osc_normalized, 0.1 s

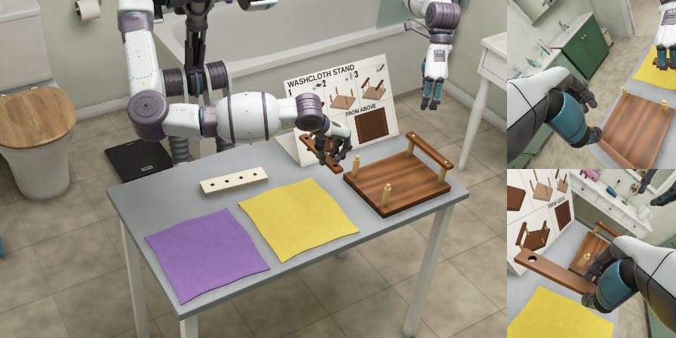R 583 258 969, -2 0 -100, -17 99 0, 22, tips 21 33 154, 34 75 155, 9 76 154. L 575 569 1121, 0 0 -100, -93 37 0, 40, tips 21 -28 153, 34 -88 155, 9 -88 154. Base. Camera 1981 -495 2221, -72 26 -64, 32 95 2

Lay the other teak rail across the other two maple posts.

[0.080, 0.122, -0.012, 0.000, -0.002, 0.005, 0.87, 0.000, 0.000, 0.000, 0.000, 0.000, 0.000, 0.000, 0.000, 0.000, 0.000, 0.000, 0.000, 0.000, 0.000, 0.000, 0.33, 0.000, 0.000, 0.000, 0.000, 0.000, 0.000, 0.000, 0.000, 0.000, 0.000, 0.000, 0.000]
